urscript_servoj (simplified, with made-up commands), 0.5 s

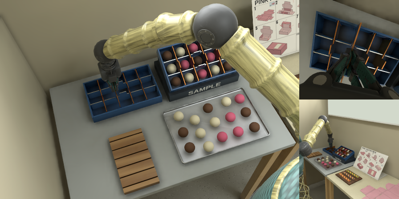R joints 124 -6 13 74 -12 -48 48, 907 -46 954, 5 -2 -100, -46 -89 -1, 2. Torso joints 662. Base. Camera 180 387 2100, 41 -35 -84, -72 -69 -6
servoj([2.1566, -0.1044, 0.2251, 1.2899, -0.2148, -0.8294, 0.8307])
rq_move(250)
set_torso([0.662])
set_base([0.000, 0.000, 0.0000])

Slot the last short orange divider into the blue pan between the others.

servoj([2.1460, -0.1051, 0.2238, 1.2958, -0.2109, -0.8176, 0.8333])
rq_move(255)
set_base([0.000, 0.000, 0.0001])
